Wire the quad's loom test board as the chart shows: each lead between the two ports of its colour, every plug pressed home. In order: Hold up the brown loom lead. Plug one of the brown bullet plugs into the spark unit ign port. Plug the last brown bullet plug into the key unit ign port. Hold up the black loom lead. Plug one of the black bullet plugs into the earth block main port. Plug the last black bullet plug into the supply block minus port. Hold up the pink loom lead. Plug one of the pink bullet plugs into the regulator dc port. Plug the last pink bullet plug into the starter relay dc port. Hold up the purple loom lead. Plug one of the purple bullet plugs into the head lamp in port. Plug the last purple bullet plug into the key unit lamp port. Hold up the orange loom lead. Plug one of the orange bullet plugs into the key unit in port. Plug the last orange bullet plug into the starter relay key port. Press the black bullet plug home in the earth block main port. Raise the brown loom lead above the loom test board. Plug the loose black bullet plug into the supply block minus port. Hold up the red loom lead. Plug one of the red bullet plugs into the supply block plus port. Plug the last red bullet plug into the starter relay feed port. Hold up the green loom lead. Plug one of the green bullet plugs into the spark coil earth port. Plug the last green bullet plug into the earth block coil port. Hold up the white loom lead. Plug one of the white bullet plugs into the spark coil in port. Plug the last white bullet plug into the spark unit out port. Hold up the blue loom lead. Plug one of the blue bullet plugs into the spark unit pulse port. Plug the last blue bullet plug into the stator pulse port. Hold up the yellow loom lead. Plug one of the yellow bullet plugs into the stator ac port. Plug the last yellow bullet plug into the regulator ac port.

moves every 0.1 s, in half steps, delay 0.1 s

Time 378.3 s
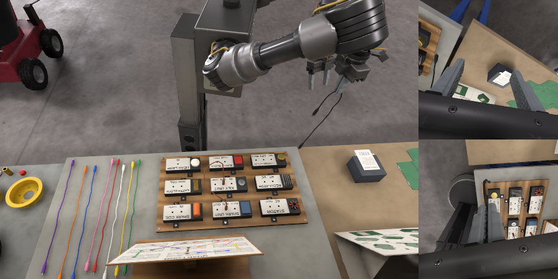C552 R614651422500600500523500403002e574565376 L624691476513594469592500540069e629602552

hold
B495500495
B484500485
B471501473
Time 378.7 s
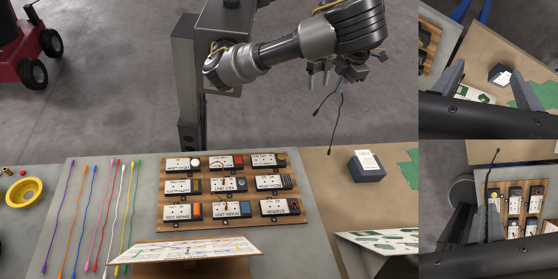C552 R612651421499600500521500402002e570565375 L623692475512594469592501538069e628602551

L489494498 B460501463
R481494497 B450502454
B442503447
L494498501 B437503441
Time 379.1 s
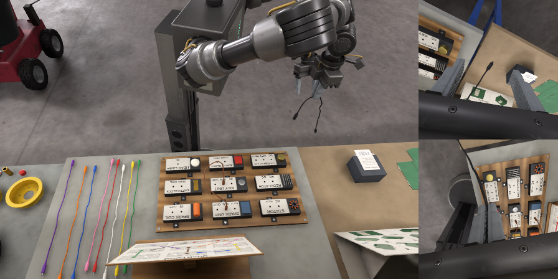C552 R582651413500600500508500400002e536565373 L601691465509594467597500526069e616602540

L498500501 B434504441
B432504439
B435504441
B440503447
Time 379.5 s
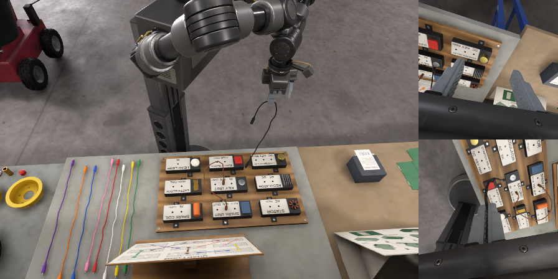C552 R542651409500600500491500400002e490565378 L569691456503594466600500508069e598602527

B446502452
B455502460
B467501469
L510504499 B478501481
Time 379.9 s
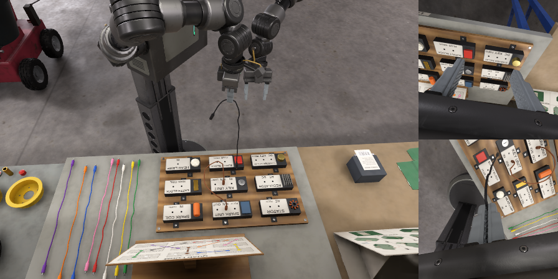C552 R513650411501600500478500402002e458565386 L546691455499594466600500496069e584602521

R511504497 L510504498 B490500491
R510502498 B498500487
B501500472
B501500454
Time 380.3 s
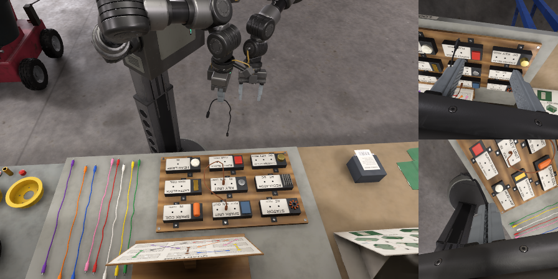C552 R508651410500600500474500403002e451565387 L543691452497594466600500491069e583602516

R491500495 B501500446
B500500449
B500500462
B500500482
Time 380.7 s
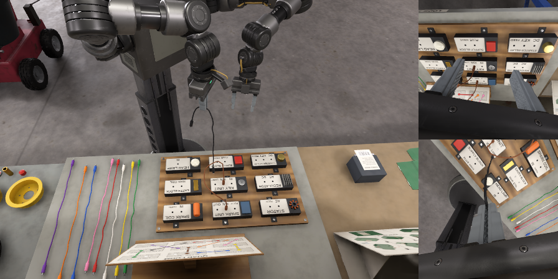C552 R491651400501600500461501408002e433565387 L532691437493594467597500478069e582602496

R512498508
L510502507 B500500500
B500500497
B500500494
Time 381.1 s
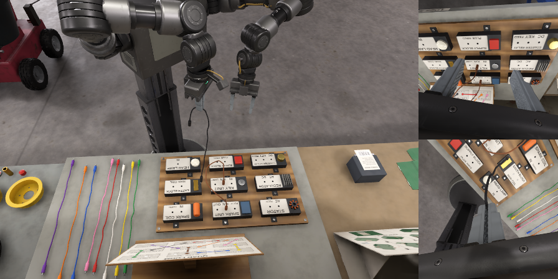C552 R492650401500600500460500408002e432565387 L533692437492594467597500477069e582602495

B500500492
B500500490
B500500489
B500500488
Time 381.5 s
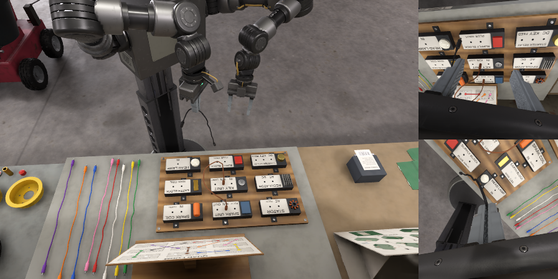C552 R488651399500600500457500410002e428565387 L530691434491594467597500474069e581602491

B500500487
B500500485
B500500484
B500500484
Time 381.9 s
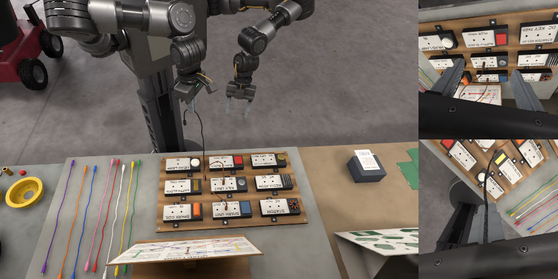C552 R484651397500600500453500411002e423565388 L527691431490594468595500470069e580602485

B500500483
B500500482
B500500482
B500500482
